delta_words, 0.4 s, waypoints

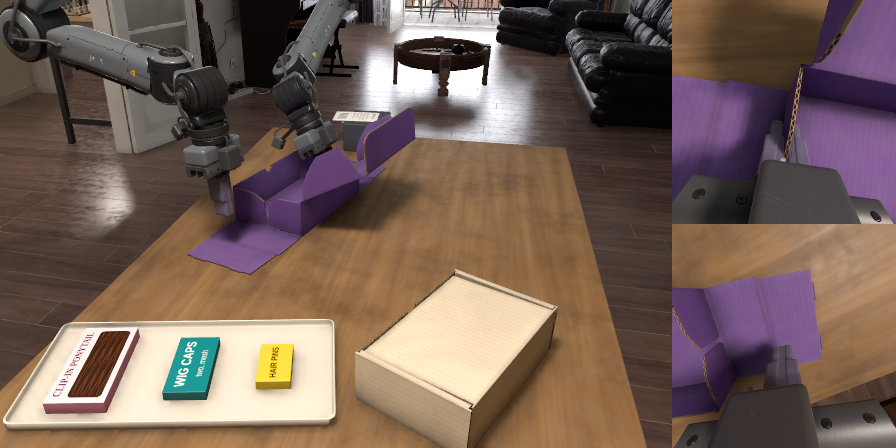R -203 467 963, 9 99 -5, -51 0 -86, 0. L -3 531 1236, 45 85 -26, -49 0 -87, 6. Base. Camera 552, 0 46 89, 100 1 0

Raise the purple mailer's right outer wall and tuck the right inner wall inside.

R left 27 down 40 near 64 tipaway 3 tipleft 5 L left 1 down 6 away 2 tipaway 0 close 6
